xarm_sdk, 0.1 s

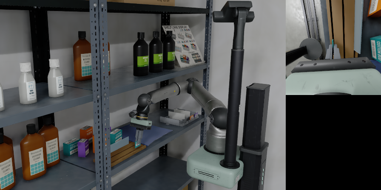R 437 168 913, 0 27 -96, 100 0 0, 3. Base. Camera -512 1464 1554, 56 -79 -23, -82 -58 0
arm.set_servo_cartesian([437.1, 168.4, 912.6, 179.9, -15.4, 90.3])
arm.set_gripper_position(22)
base.move(0.0, 0.0, 0.0)

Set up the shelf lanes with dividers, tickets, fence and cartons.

arm.set_servo_cartesian([437.0, 161.6, 913.0, 179.9, -15.4, 90.3])
arm.set_gripper_position(0)
